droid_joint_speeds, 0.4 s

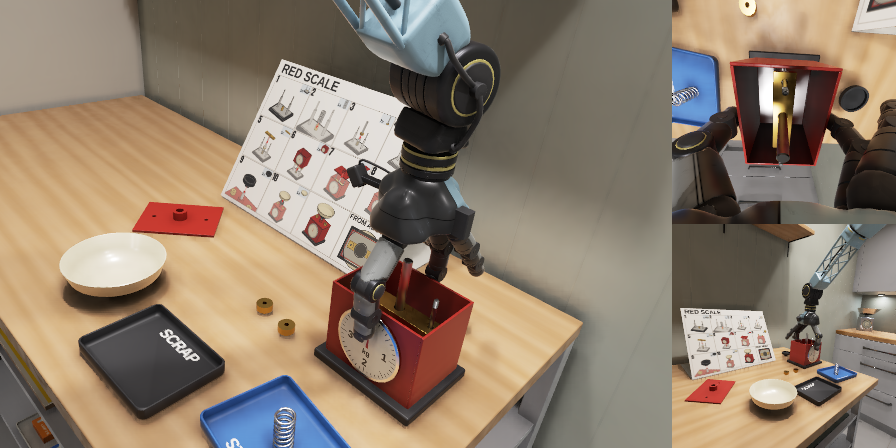R joints 43 42 4 91 -3 46 -14, 623 -472 113, 1 0 -100, 91 -41 1, 106, tips 0 -69 177, 30 122 159, 0 61 179, -30 123 158. Torso joints 516. Camera 72 -541 514, 84 25 -49, 34 -94 9

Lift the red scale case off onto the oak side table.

[0.00, -0.04, 0.00, 0.00, 0.00, 0.04, 0.00, 0.42, 0.000, 0.028, -0.004, 0.000, -0.024, 0.019, 0.000, -0.038, -0.009, 0.000, -0.020, 0.015, 0.000]
